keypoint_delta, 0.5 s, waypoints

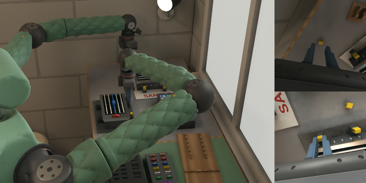R -33 1075 1632, 0 100 0, 15 0 -99, 13. L -40 1070 2004, 0 100 0, 57 0 -82, 28. Base. Camera 1127, 0 54 84, 100 -1 0

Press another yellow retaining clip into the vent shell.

R500515499501499488497499513 L500499499 B500500500
